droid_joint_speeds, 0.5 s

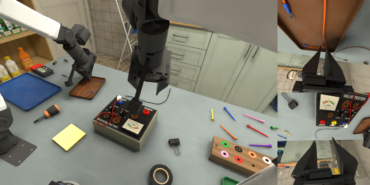R joints 47 -5 97 64 104 30, 286 -89 181, 45 12 -89, -25 97 1, 49. L joints 5 14 114 22 92 4, 454 273 25, 50 0 -87, 1 100 0, 15. Camera -30 -184 441, 72 28 -63, 38 -93 2

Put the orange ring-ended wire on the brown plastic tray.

[0.00, 0.00, 0.00, 0.00, 0.00, 0.00, 0.35, 0.00, -0.06, -0.10, 0.19, 0.00, 0.00, 0.67]
